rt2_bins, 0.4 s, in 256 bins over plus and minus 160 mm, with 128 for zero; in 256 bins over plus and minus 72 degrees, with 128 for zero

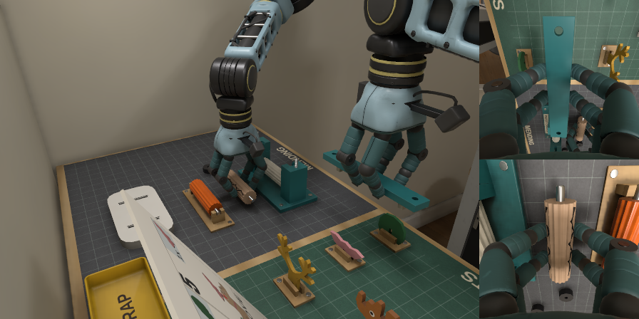R 461 -104 32, -1 0 -100, 94 33 -1, 22, tips 19 -18 129, 19 20 130, -19 20 131, -19 -18 130. L 300 126 160, 0 0 -100, 95 33 0, 19, tips 19 17 130, 19 -18 131, -19 -18 131, -19 17 130. Base. Camera 534 510 411, -11 -88 -46, -99 14 -3

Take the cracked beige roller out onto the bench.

0 128 129 124 128 128 128 203 128 103 141 128 165 153 128 166 153 128 93 152 128 128 128 128 128 128 246 128 128 128 128 128 128 128 128 128 128 128 128 128 128 128
